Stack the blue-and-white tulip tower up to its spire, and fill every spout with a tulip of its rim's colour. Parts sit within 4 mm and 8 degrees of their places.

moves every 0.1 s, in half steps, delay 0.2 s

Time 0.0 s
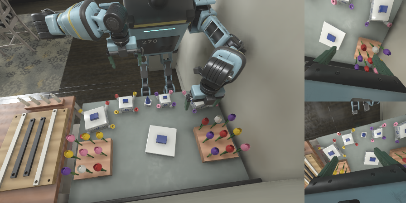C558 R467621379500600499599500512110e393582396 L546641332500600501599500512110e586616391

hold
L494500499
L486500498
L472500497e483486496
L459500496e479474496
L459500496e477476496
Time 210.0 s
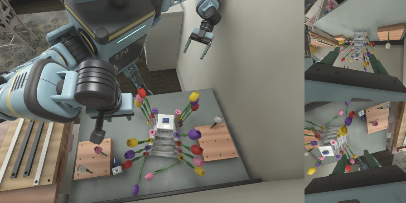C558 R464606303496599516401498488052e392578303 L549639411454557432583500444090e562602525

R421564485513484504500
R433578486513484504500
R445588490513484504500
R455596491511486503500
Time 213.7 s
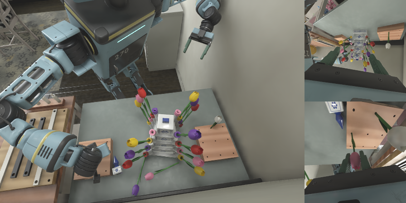C558 R432673296479589540411499455026e376601305 L549639411454557432583500444090e563602525

R502420499500504500500
R506410500500510500500
R515402505498518501500
R527400508498522501500e503472497
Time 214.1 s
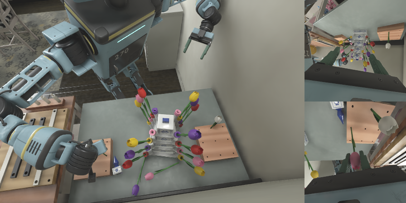C558 R432658296480589540410500457027e373599306 L549639411454557432583500444090e563602525

R542404515498526501500
R557410519495528503500
R572422526495528503500
R579428528498528501500
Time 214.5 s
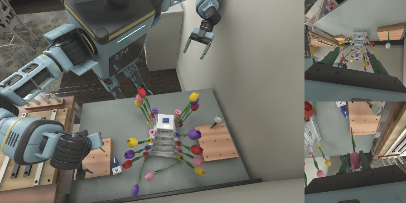C558 R439638299487590541404498473027e376593305 L549639411454557432583500444090e563602525

R583432529498528501500
R585434530496528501500e560454489
R587436530496528501500
R587436530496528501500
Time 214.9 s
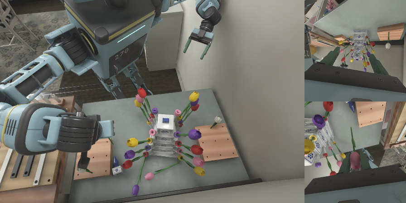C558 R456622305494592540400496493027e388585302 L549639411454557432583500444090e563602525

R585438530496528501500
R587434530496528501500
R585434530496528501500
R587434530496528501500e570444517
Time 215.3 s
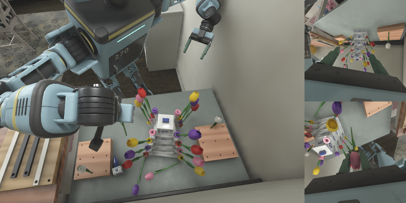C558 R474608311501593537401496514027e402575302 L549639411454557432583500444090e563602525

R587434530496526501500
R586436528496526501500
R586436528494528500500
R587438530494528500500
